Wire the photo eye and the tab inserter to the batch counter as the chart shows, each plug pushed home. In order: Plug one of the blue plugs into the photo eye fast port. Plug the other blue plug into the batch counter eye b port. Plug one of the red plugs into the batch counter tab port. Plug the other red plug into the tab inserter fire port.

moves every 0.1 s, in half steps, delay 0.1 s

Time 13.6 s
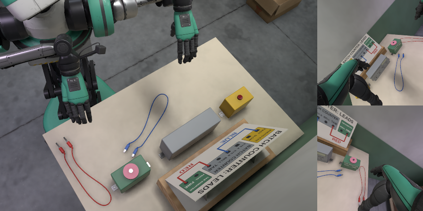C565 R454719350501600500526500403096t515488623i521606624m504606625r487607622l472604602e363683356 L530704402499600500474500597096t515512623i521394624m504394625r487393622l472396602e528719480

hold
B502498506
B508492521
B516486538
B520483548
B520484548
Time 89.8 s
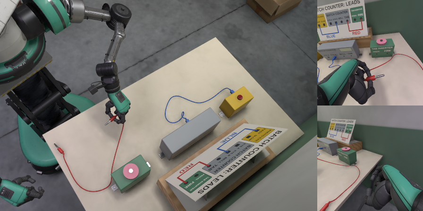C565 R409773291543583534575487436013t517527606i517567608m506543574r490540566l479539560e289718311 L475772358472590468413491549001t517465606i520443607m506455563r490457556l478458551e473748470

L576524513505434503500e501514472
L582532511505432503500t504484491i502515492e500520462
L585536510503432503500e498522456
L587538509503432503500
L587536509503434501500
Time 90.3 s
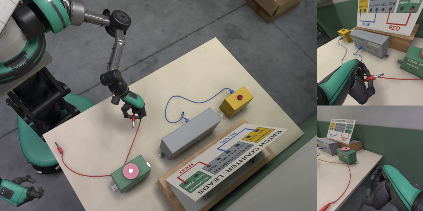C565 R409773291543583534575487436013t517527606i517567608m506543574r490540566l479539560e289718311 L499779362496591458402488483001t518465606i518443607m506455563r490457556l478458551e472753460

L581534509501438502500
L573532505501442502500
L558530491503458501500
L539530479503476501500
L524528471501492502500
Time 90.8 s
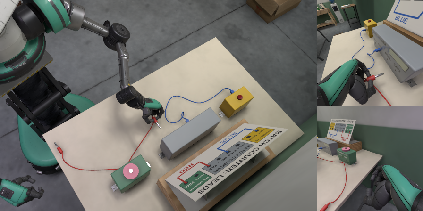C565 R409773291543583534575487436013t517527606i517567608m506543574r490540566l479539560e289718311 L518787363514591461421487441001t518465606i518443608m506455563r490457556l478458551e471757448

L515524468501500502500
L508514479
hold
Lt502485492i503513493
Lt502490495i502509496m500499499r500499499
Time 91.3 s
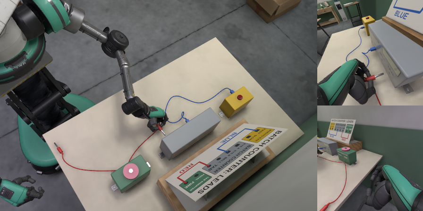C565 R409773291543583534575487436013t517527606i517567608m506543574r490540566l479539560e289718311 L522791357515591462423486438001t518465606i518443608m506455563r490457556l478458551e470757441

Lt501493496i501506497
hold
L499500498
L505504490m500500501e503492491
L511506482
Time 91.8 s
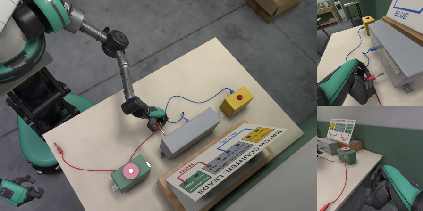C565 R409773291543583534575487436013t517527606i517567608m506543574r490540566l479539560e289718311 L522791357515591462423486438002t518465606i518442608m506455562r490457555l478458551e470757441

L513506481501502502500
L510504486
L509500489
L506498492
hold
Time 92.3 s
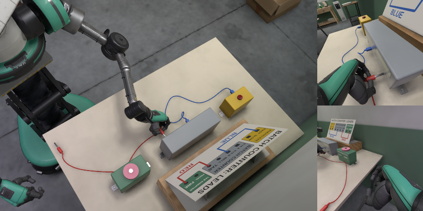C565 R409773291543583534575487436013t517527606i517567608m506543574r490540566l479539560e289718311 L525793353513591462422486439002t518465605i518442608m506455563r490457555l478458551e470756436

L501500497
L500500500
hold
L500500500t501493497i502508495
L503500497
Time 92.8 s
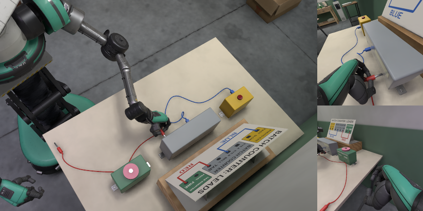C565 R409773291543583534575487436013t517527606i517567608m506543574r490540566l479539560e289718311 L525793352513591462422486439002t518465605i518442608m506455563r490457555l478458551e470755435

L504500492
L504500492500498500500
L503498491
L506498492499498498500
L505498490t501490496i501510494
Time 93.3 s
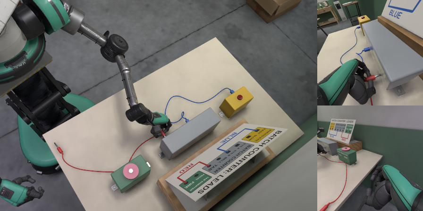C565 R409773291543583534575487436013t517527606i517567608m506543574r490540566l479539560e289718311 L526793351514591462423486438002t518465605i519442608m506455563r490457555l478458551e470755433

L507498489500498500500t502489495i502512493
L506498487t502487494i502513492
L506498487t502485493i503515491
L504496488t502484491i500516489
L506496485t503483491i498517488
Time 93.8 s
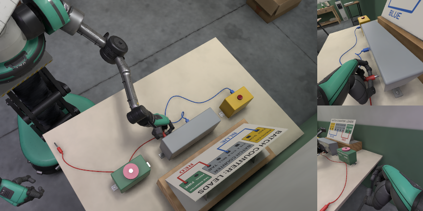C565 R409773291543583534576487436013t517527606i517567608m506543574r490540566l479539560e289718311 L527793349515592462424486436001t517464605i522442608m506455563r490457555l478458551e470754430

L506498487500500500500i502517489
L508498487
L510498484
L509498482
L511498482
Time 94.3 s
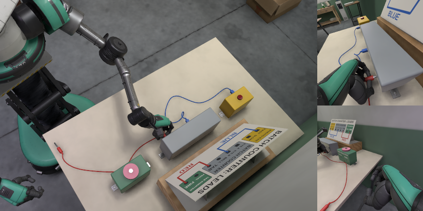C565 R409773291543583534576487436013t517527606i517567608m506543574r490540566l479539560e289718311 L528793348515592463424486436001t515464605i519442607m506455563r490457555l478458551e469754428

L510498484500500500500
L508498485
Lt507484492
hold
hold
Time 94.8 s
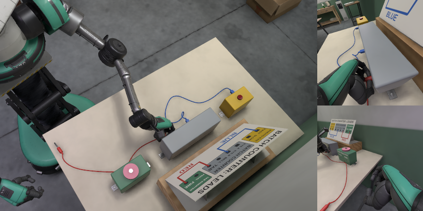C565 R409773291543583534575487436013t517527606i517567608m506543574r490540566l479539560e289718311 L529793346515592463425486436001t515464605i519442607m506455563r490457555l478458551e469753426

L501500496500504500500
L499500503500508500500
L497502503500506500500
L499502503
L500500500
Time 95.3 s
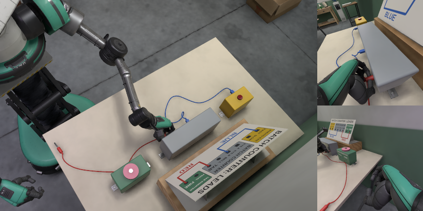C565 R409773291543583534575487436013t517527606i517567608m506543574r490540566l479539560e289718311 L529793346514591462422486438001t517464605i519442607m506455563r490457555l478458551e469753428

L503500495t504485492i502515491
Lt504489495i501511494m500500499
Lt504492497i500509495
Lt505490496i502510495
Lt505488495i503512494
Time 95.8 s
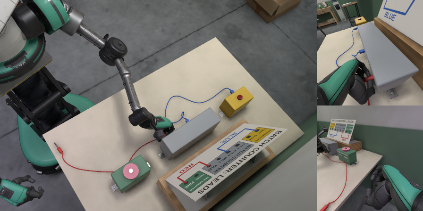C565 R409773291543583534575487436013t517527606i517567608m506543574r490540566l479539560e289718311 L529793346514591462422486439001t517465605i518442607m506455562r490457555l478458551e469753428

Lt503490496i502510495
L501500497t500497499i498504498
Lt498500500i494500499
Lt499502500i498499499
L500500500t500503501i499498499
